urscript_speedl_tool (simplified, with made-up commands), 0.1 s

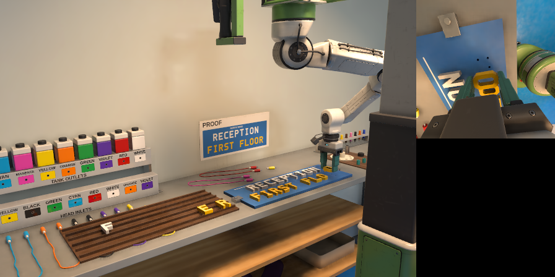R 524 504 1535, 0 100 0, 56 0 -83, 49. Base. Camera 1406, -1 23 97, 100 2 0

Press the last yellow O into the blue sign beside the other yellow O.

speedl(in_tool([0.000, -0.009, 0.047, 0.00, 0.00, 0.00]), a=5)
rq_move(149)
set_base([0.000, 0.000, 0.00])
